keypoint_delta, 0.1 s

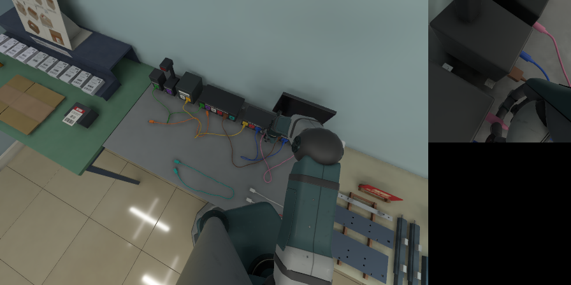R 278 873 382, -46 78 42, 64 62 -45, 0, tips 19 35 106, 20 55 108, 7 45 63. Base. Head 77 69. Camera 903, 0 93 36, 100 0 0

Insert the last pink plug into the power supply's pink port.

R502501503502502497496496501t503514493i501488492m500500500 B500500500
